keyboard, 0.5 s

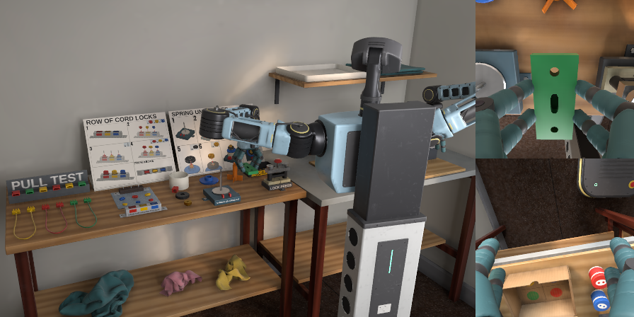R 758 571 1752, 0 100 0, -97 0 -26, 112, tips 19 -66 131, 19 66 131, -19 66 131, -19 -66 131. L 48 653 1748, 1 100 0, 91 0 42, 38, tips 19 27 130, 19 -27 131, -19 -27 131, -19 27 131. Base. Camera 1540, 0 33 94, 100 -1 0

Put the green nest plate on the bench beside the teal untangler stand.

L> d3 f71 x15
